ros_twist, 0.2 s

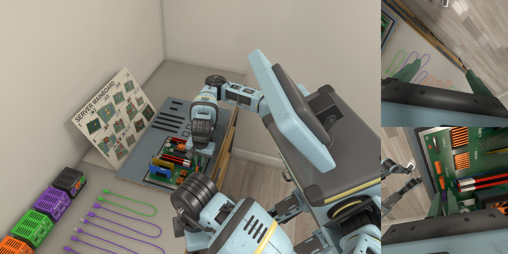R 412 -228 56, 0 0 -100, 87 -49 0, 15. L 526 199 300, 0 0 -100, 0 100 0, 110. Base. Camera 585 462 947, -14 -71 -69, -98 18 0

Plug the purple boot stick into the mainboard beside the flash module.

right_twist: {linear: {x: 0.000, y: 0.000, z: 0.002}, angular: {x: 0.00, y: 0.00, z: 0.00}}
right_gripper: {position: 0.022}
left_twist: {linear: {x: 0.000, y: 0.000, z: 0.000}, angular: {x: 0.00, y: 0.00, z: 0.00}}
left_gripper: {position: 0.110}
cmd_vel: {linear: {x: 0.000, y: 0.000}, angular: {z: 0.00}}
